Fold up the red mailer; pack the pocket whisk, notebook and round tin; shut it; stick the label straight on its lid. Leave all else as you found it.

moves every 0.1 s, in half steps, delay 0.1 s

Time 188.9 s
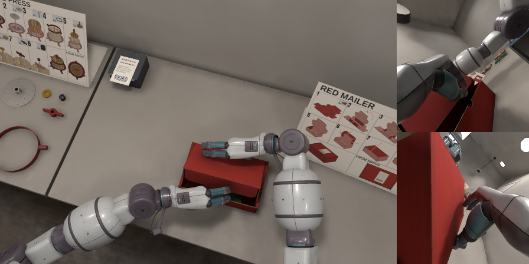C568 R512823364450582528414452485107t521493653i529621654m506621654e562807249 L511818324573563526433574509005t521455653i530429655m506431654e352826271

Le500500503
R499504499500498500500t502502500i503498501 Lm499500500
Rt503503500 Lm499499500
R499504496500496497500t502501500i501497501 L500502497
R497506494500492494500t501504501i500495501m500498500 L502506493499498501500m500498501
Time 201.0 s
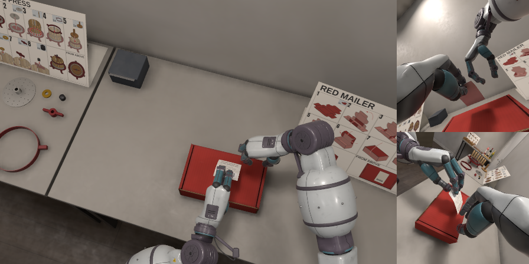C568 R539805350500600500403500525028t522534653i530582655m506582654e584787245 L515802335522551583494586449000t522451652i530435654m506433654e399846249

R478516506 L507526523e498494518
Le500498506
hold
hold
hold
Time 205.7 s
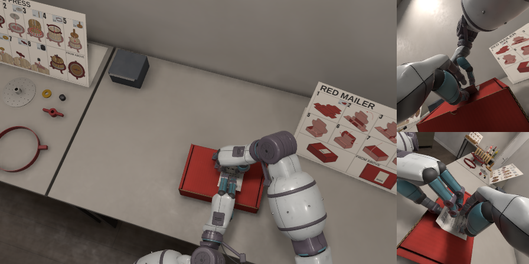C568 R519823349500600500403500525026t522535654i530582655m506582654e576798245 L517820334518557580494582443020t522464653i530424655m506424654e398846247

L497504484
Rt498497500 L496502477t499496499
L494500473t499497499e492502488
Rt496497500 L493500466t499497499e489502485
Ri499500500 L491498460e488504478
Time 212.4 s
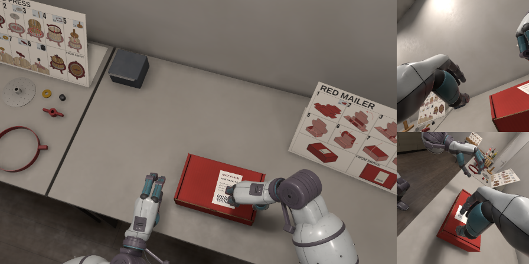C568 R531809317500600500404500528038t522529653i530587655m506587654e595795217 L462801327519557580494582443037t521471653i530414655m506413655e345833242

R566464487
R563466486
R557468489
R550474490
R534482493
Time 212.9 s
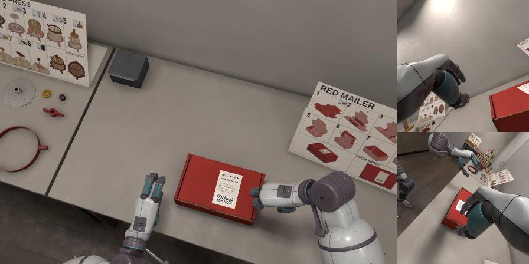C568 R548799313500600500404500528038t522529653i530587655m506587654e601788211 L462801326519557580494582443037t521471653i530414655m506413655e345833242

R520488495
R509494498
hold
hold
hold
hold
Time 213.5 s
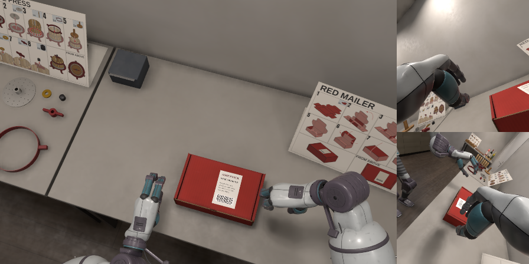C568 R554796312500600500404500528038t522529653i530587655m506587654e603785210 L462801326518557580494582443037t521471653i530414655m506413655e345834242

L499500499
hold
hold
hold
hold
hold
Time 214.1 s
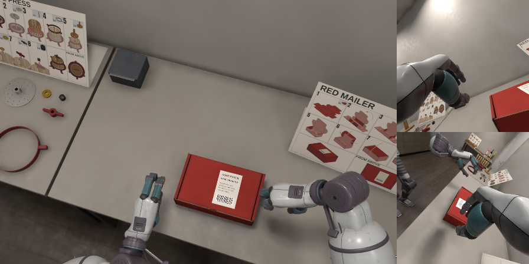C568 R553796312500600500404500528038t522529653i530587655m506587654e603785210 L462801326518557580494582443037t521471653i530414655m506413655e345833242

hold
hold
hold
hold
hold
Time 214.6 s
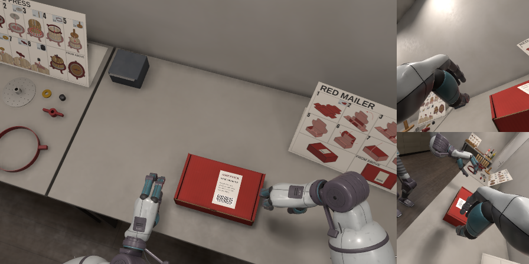C568 R553796312500600500404500528038t522529653i530587655m506587654e603785210 L462801326518557580494582443037t521471653i530414655m506413655e345833242

done
